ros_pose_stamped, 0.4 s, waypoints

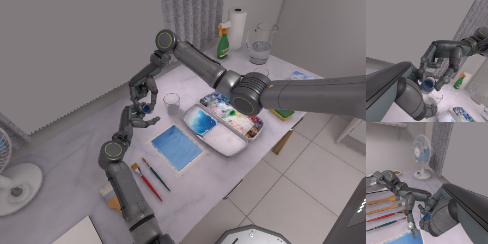R 742 -21 202, -37 28 -89, 62 79 -1, 13, tips 18 34 148, 18 76 149, 8 54 75, -12 51 67, -26 49 61. L 744 -38 157, -1 -92 -40, -98 9 -20, 38, tips 18 -17 148, 18 -93 149, 7 -53 95, -11 -48 76, -26 -46 69. Camera 246 181 728, 50 -38 -78, -66 -75 -6
right_pose: {position: {x: 0.7423, y: -0.0212, z: 0.2017}, orientation: {x: -0.319, y: -0.917, z: -0.073, w: 0.227}}
right_gripper: {position: 0.0130}
right_thumb: {thumb_x: 0.0185, thumb_y: 0.0342, thumb_z: 0.1480}
right_index: {index_x: 0.0180, index_y: 0.0764, index_z: 0.1490}
right_middle: {middle_x: 0.0077, middle_y: 0.0535, middle_z: 0.0748}
right_ring: {ring_x: -0.0122, ring_y: 0.0506, ring_z: 0.0673}
right_little: {little_x: -0.0260, little_y: 0.0492, little_z: 0.0608}
left_pose: {position: {x: 0.7437, y: -0.0379, z: 0.1571}, orientation: {x: 0.521, y: -0.653, z: 0.427, w: 0.346}}
left_gripper: {position: 0.0379}
left_thumb: {thumb_x: 0.0185, thumb_y: -0.0173, thumb_z: 0.1478}
left_index: {index_x: 0.0177, index_y: -0.0934, index_z: 0.1492}
left_middle: {middle_x: 0.0074, middle_y: -0.0525, middle_z: 0.0947}
left_ring: {ring_x: -0.0115, ring_y: -0.0481, ring_z: 0.0760}
left_little: {little_x: -0.0255, little_y: -0.0457, little_z: 0.0695}

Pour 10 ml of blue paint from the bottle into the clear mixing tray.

right_pose: {position: {x: 0.7423, y: -0.0208, z: 0.2019}, orientation: {x: -0.318, y: -0.917, z: -0.074, w: 0.228}}
right_gripper: {position: 0.0000}
right_thumb: {thumb_x: 0.0191, thumb_y: 0.0471, thumb_z: 0.1447}
right_index: {index_x: 0.0203, index_y: 0.0652, index_z: 0.1460}
right_middle: {middle_x: 0.0077, middle_y: 0.0528, middle_z: 0.0754}
right_ring: {ring_x: -0.0124, ring_y: 0.0509, ring_z: 0.0672}
right_little: {little_x: -0.0252, little_y: 0.0484, little_z: 0.0614}
left_pose: {position: {x: 0.7430, y: -0.0357, z: 0.1567}, orientation: {x: 0.521, y: -0.654, z: 0.426, w: 0.346}}
left_gripper: {position: 0.0376}
left_thumb: {thumb_x: 0.0184, thumb_y: -0.0174, thumb_z: 0.1479}
left_index: {index_x: 0.0180, index_y: -0.0937, index_z: 0.1491}
left_middle: {middle_x: 0.0074, middle_y: -0.0519, middle_z: 0.0916}
left_ring: {ring_x: -0.0115, ring_y: -0.0482, ring_z: 0.0783}
left_little: {little_x: -0.0255, little_y: -0.0467, little_z: 0.0705}
